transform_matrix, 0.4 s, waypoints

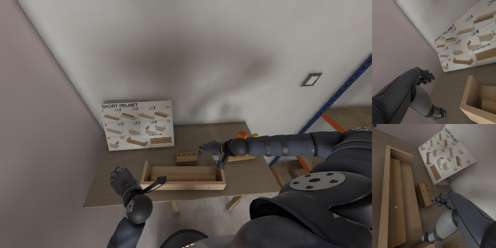R 399 -285 971, 1 1 -100, 91 42 1, 80, tips 15 -2 125, 21 93 125, 4 93 125, -12 94 122, -27 91 108. L 437 99 1012, 40 15 -91, -85 -31 -42, 81, tips 15 1 124, 21 -95 126, 4 -95 126, -12 -96 122, -28 -96 107. Base. Camera 123 -33 1603, 63 -28 -72, -41 -91 0
right matrix: -0.418 0.908 0.007 0.399 0.908 0.418 0.009 -0.285 0.005 0.010 -1.000 0.971; gripper: 0.080; thumb: 0.015 -0.002 0.125; index: 0.021 0.093 0.125; middle: 0.004 0.093 0.125; ring: -0.012 0.094 0.122; little: -0.027 0.091 0.108
left matrix: 0.346 -0.850 0.396 0.437 -0.938 -0.313 0.147 0.099 -0.001 -0.423 -0.906 1.012; gripper: 0.081; thumb: 0.015 0.001 0.124; index: 0.021 -0.095 0.126; middle: 0.004 -0.095 0.126; ring: -0.012 -0.096 0.122; little: -0.028 -0.096 0.107
base: 0.000 0.000 0.000

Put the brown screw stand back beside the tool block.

right matrix: 0.036 0.999 0.003 0.459 0.999 -0.036 0.003 -0.241 0.003 0.003 -1.000 0.963; gripper: 0.077; thumb: 0.015 0.000 0.124; index: 0.021 0.093 0.126; ring: -0.012 0.093 0.122; little: -0.028 0.095 0.107
left gripper: 0.082; little: -0.027 -0.096 0.107
base: 0.000 0.000 -0.001
